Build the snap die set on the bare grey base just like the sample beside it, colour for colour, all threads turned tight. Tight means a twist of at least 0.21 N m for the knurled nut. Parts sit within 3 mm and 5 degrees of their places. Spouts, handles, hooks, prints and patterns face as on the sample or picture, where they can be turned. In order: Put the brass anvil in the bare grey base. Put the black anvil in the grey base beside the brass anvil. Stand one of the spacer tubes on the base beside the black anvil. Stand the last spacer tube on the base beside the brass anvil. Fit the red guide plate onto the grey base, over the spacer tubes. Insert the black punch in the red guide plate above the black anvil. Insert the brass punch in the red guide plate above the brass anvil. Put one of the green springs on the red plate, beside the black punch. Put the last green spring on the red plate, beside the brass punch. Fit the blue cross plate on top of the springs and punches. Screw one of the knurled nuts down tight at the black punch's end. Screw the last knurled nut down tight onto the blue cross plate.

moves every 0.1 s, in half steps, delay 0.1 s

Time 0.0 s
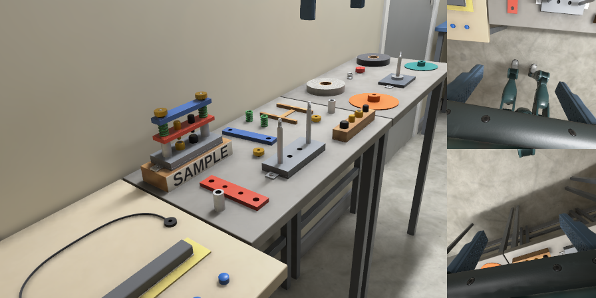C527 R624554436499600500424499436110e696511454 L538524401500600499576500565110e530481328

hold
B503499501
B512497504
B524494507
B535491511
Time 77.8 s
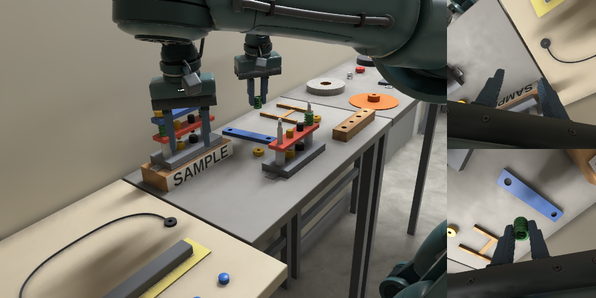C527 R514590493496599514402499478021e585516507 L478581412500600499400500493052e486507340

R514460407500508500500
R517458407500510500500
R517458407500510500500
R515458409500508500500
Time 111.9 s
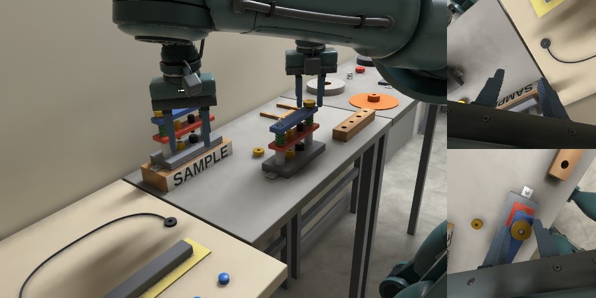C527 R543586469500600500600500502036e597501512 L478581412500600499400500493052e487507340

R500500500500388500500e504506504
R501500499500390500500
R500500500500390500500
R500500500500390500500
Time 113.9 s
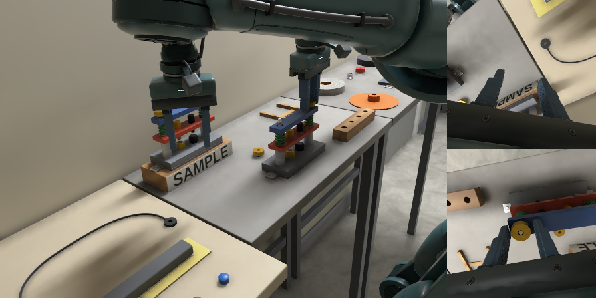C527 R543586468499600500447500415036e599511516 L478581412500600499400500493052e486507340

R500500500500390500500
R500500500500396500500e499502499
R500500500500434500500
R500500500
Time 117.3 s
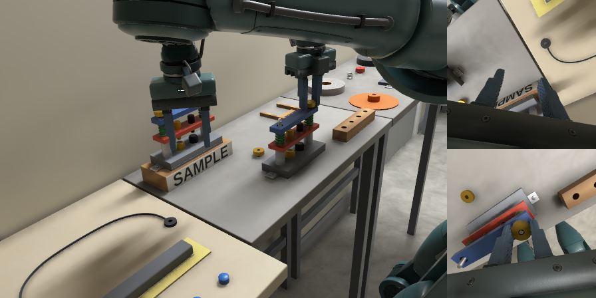C527 R543586469499600500592500538026e597503513 L478581412500600499400500493052e487507340

R500500500500610500500
R500502500500604500500
R500500500500566500500
R500500500500524500500
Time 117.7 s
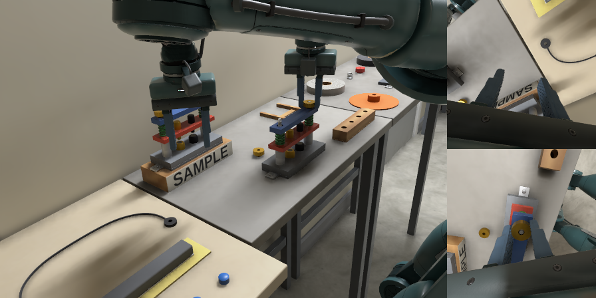C527 R543586469499600500592501460026e597500511 L478581412500600499400500493052e486507340

hold
hold
R500500500500476500510
R500500500500450500500
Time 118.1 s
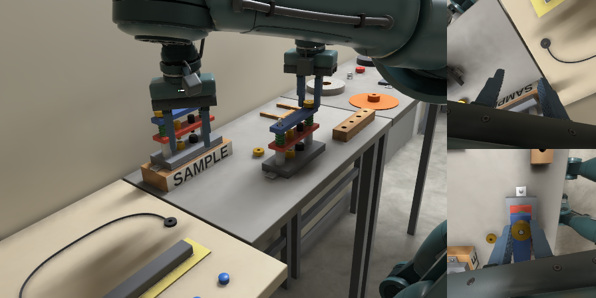C527 R543586469500600500587501450026e597500511 L478581412500600499400500493052e486507340

R500500500500422500500
R500502500500400500500
R500500500500390500500e504506504
R500500500500388500500
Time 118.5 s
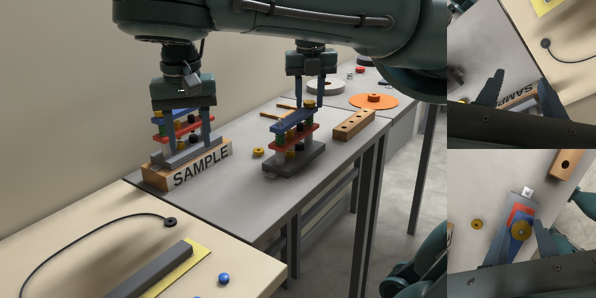C527 R543586469499600500600501502036e597503512 L478581412500600499400500493052e486507340

R500500500500388500500
R500500500500390500500
R500500500500390500500
R500500500500388500500
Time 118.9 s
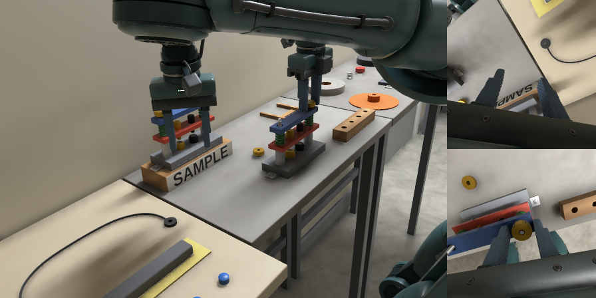C527 R543586468499600500566500575036e598505513 L478581412500600499400500493052e487507340

R500500500500388500500e503504503
R500500500500388500500
R500500500500388500500
R500500500500390500500
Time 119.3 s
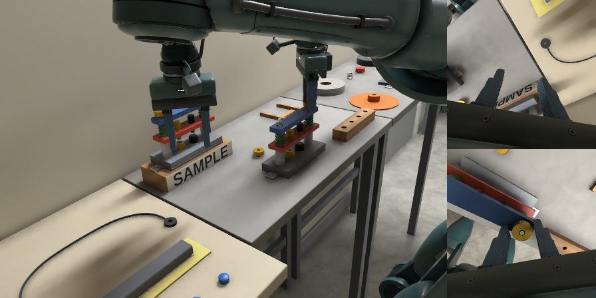C527 R543586468499600500488500599036e598507514 L478581412500600499400500493052e487507340

R500500500500390500500
R500500500500388500500e501502501
R500500500500388500500
R500500500500388500500
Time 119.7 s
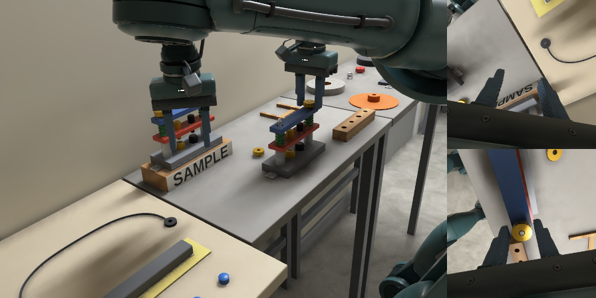C527 R543586468499600500419499559036e598509515 L478581412500600499400500493052e487507340

R500500500500388500500
R500500500500388500500
R500500500500390500500e500502500
R500500500500390500500
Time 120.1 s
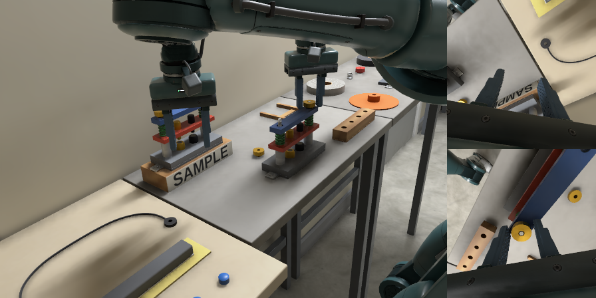C527 R543586468499600500402499479036e599511515 L478581412500600499400500493052e487507340

R500500500500388500500
R500500500501388499500
R499500501500388500500
R500500500500388500500e500500500
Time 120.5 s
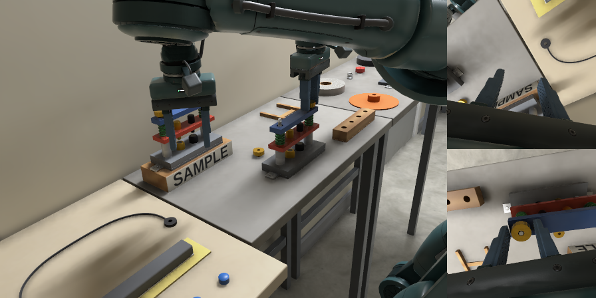C527 R543586468500600500449500414036e599512516 L478581412500600499400500493052e487507340

R501500501500390500500
R500500500500396500500
R500500500500434500500
R500500500
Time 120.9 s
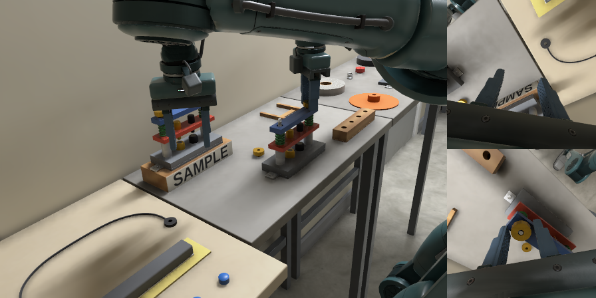C527 R543586469499600500527500404036e599513516 L478581412500600499400500493052e487507340

hold
R500500500500500500500
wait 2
R500500500500526500464
R499500499500554500500
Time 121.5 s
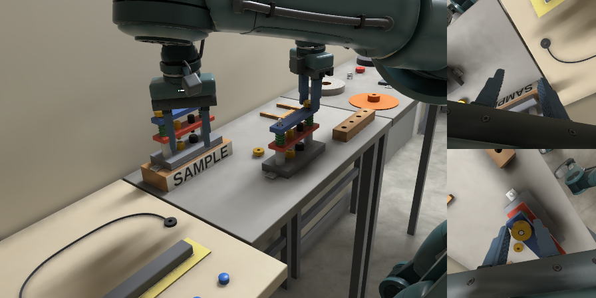C527 R543586469499600500538500407036e599513516 L478581412500600499400500493052e487507340

R499500499500582500500e499492499
R499500499500604500500
R500500500500616500500
R500500500500620500500e497494497
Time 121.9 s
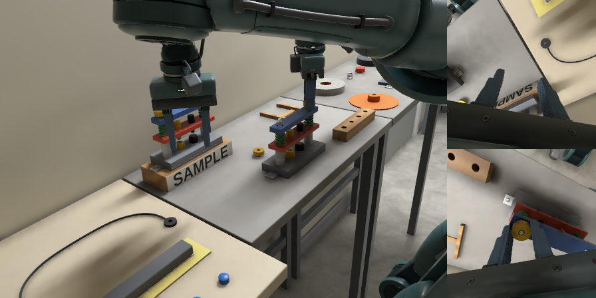C527 R543586469500600500481500402027e599512516 L478581412500600499400500493052e487507340

R499500499500620500500
R500500497501618501500
R500500497501618501500e497490497
R500500497500620500500
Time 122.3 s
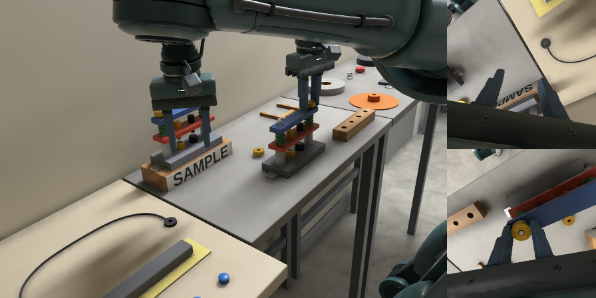C527 R543586469499600500412500452027e599511515 L478581412500600499400500493052e486507340

R500500497499620501500
R499500499499618501500e501490499
R499500499499618501500
R499500499500620500500
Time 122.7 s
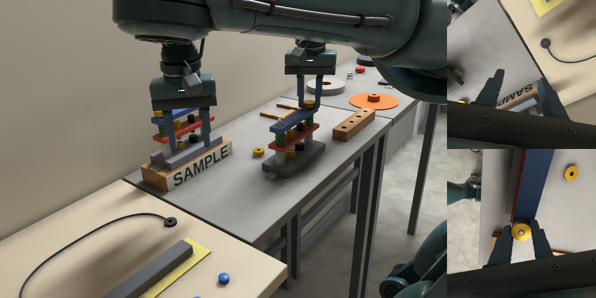C527 R543586469499600500408499538027e598509515 L478581412500600499400500493052e486507340

R499500499500618500500
R499500499499618501500e500486497
R499500499499620501500
R499500499500620500500
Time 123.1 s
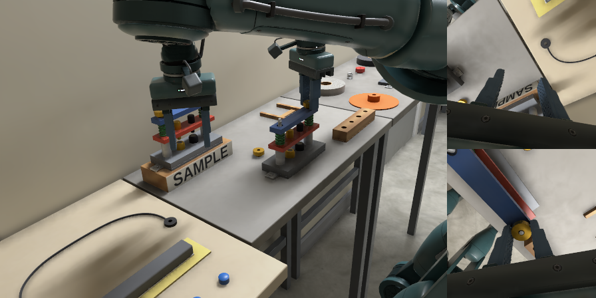C527 R543586469499600500471500596027e598507514 L478581412500600499400500493052e487507340

R499500499500618500500
R499500499500618500500
R501500499500620500500e497486494
R500500497500612500500
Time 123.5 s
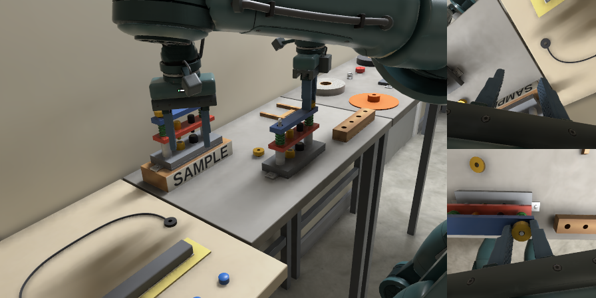C527 R543586469499600500555500584027e598506514 L478581412500600499400500493052e486507340

R500500497500572500500
R499500499500528500500
hold
hold
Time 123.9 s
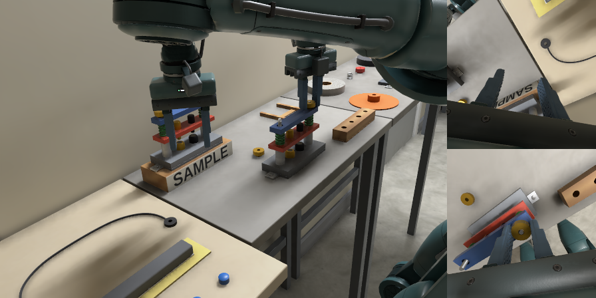C527 R543586468499600500590501543027e597504513 L478581412500600499400500493052e487507340

R500500500500500500513
hold
hold
hold
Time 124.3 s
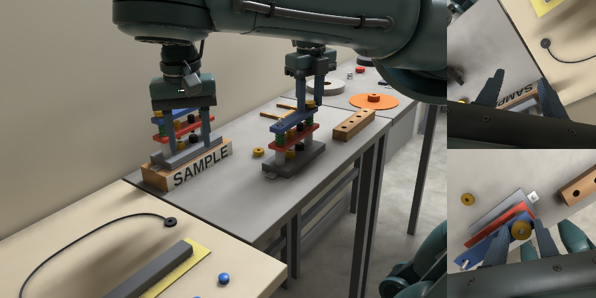C527 R543586468499600500590500543039e597504513 L478581412500600499400500493052e487507340

hold
hold
R499488501 L506504510500490500493
R500474503 L514508522500478500500
R510458515 L527516540500460500500
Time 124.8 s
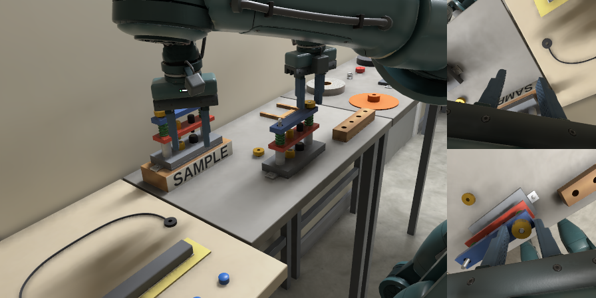C527 R543584468499600500590501543040e598503513 L479582413500600499401500488045e486507341

R524452530 L538522557501444499500
R538468549 L543524566500436500500
R549494564 L546526569500432500500e495488582
R554510570 L547526571500432500500
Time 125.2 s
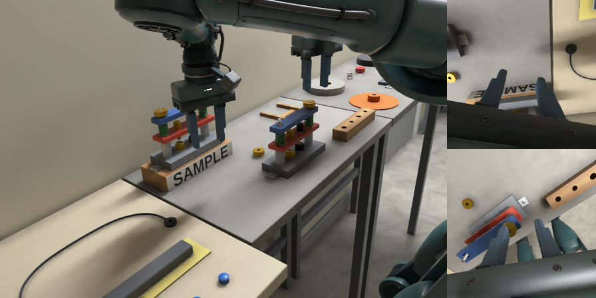C527 R549577476499600500590501543040e607500516 L487586426500600499414500449045e484506353

R553512568e577512523 L546524569500430500500
R550512565e574510517 L547526568501430501500
R543512558e567510512 L546526569503430500500
R533508543 L546526569501430499500
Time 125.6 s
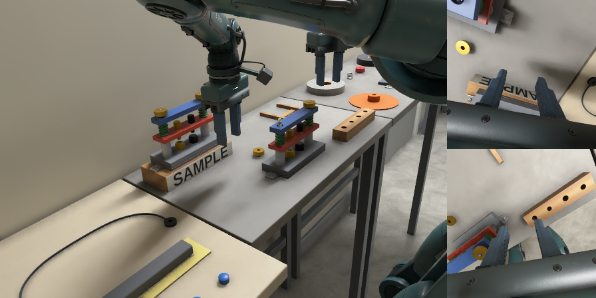C527 R560579491499600500590501543040e624502522 L497592441500600499451499413045e485505372

R520504525 L544526568500430500500
R509502510 L544526568500432500500
R503502503 L544528568500432500500
L542534562500438500500
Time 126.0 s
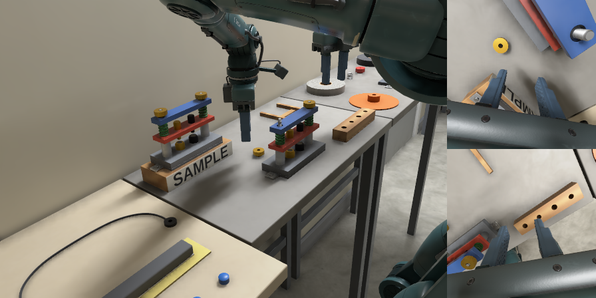C527 R564580496499600500590501543040e631504523 L506598456500600499500499400045e489508389

L535538552500448500500
L521536530503468500500
L508530512503486500500
L500516503
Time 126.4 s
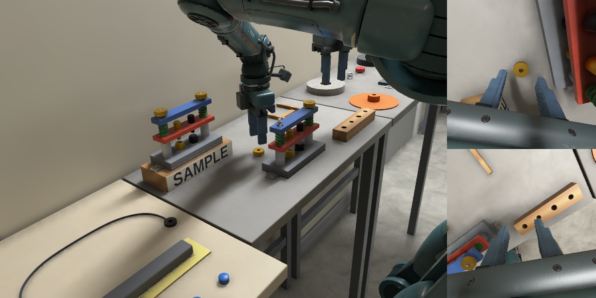C527 R564580496499600500590501543040e631504523 L512605465500600499532499405045e494513402

hold
hold
hold
L500514500
L500528500
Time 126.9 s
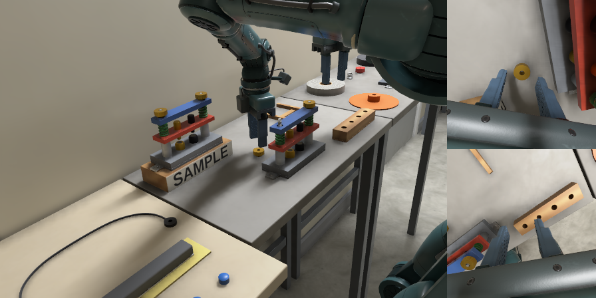C527 R564580496499600500590501543040e631504523 L512607465500600500533500405045e494515403

L501534499
L500532500
L500524500
L500514500
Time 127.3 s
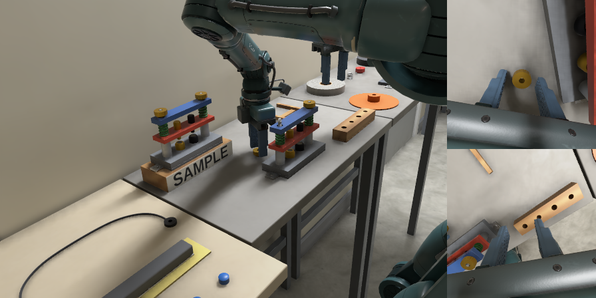C527 R564580496499600500590501543040e631504523 L512614465501600500533499405045e495519404

L500508500
hold
hold
L500498500
hold
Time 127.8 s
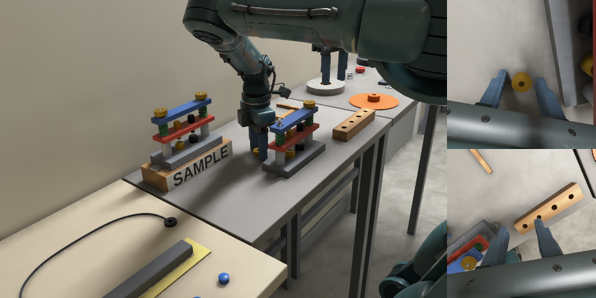C527 R564580496499600500590501543040e631504523 L512615465500600500532499405045e495520404

hold
L500500500500500500460
L500500500500500500460
L500500500500500500461
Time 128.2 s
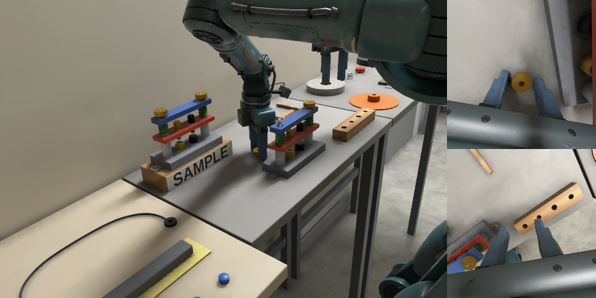C527 R564580496499600500590501543040e631504523 L512615465500600500532500405035e495520404

hold
hold
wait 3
L500488500
L500470500
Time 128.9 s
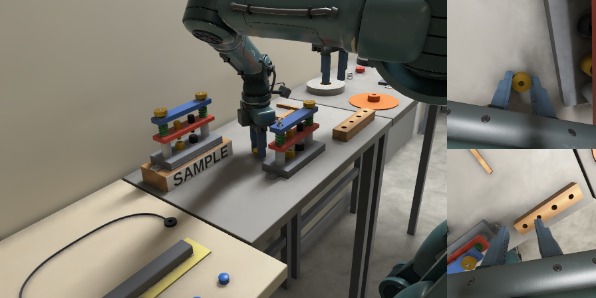C527 R564580496499600500590501543040e631504523 L512615465500600500532500405027e495520404

L500444497
L503424492e497446484
L508410488
L510410481
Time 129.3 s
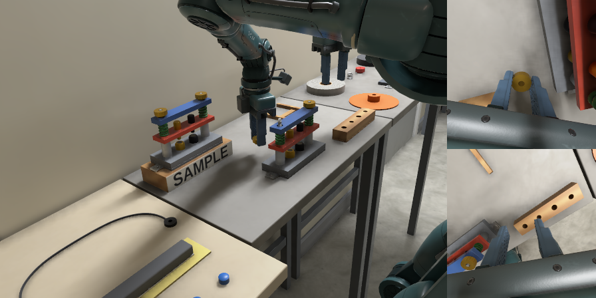C527 R564580496499600500590501543040e631504523 L513604464500600500532500405027e494512402

L514414471
L519416461
L524424452
L529432445
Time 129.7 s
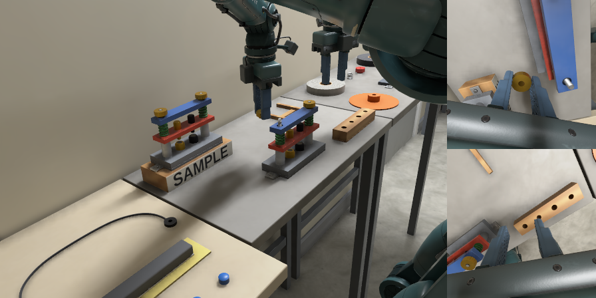C527 R564580496499600500590501543040e631504523 L516585458500600500532500405027e493500394

L532444442
L529458445
L519488464
L508512485
